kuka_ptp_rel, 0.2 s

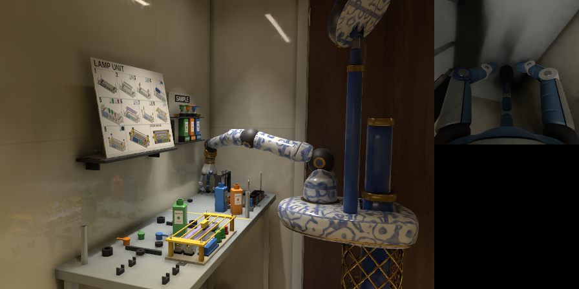R joints 4 71 -46 47 46 72 -33, 670 -224 19, 6 -1 -100, 100 -7 6, 37, tips 0 -27 146, 23 13 146, -23 13 147. Torso joints 527. Base. Camera -34 1514 430, 35 -93 -8, -94 -35 0

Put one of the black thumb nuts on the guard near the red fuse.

PTP_REL {A1 -0.03, A2 -0.01, A3 0.05, A4 0.10, A5 -0.02, A6 -0.09, A7 -0.03}
GRIP(37.2)
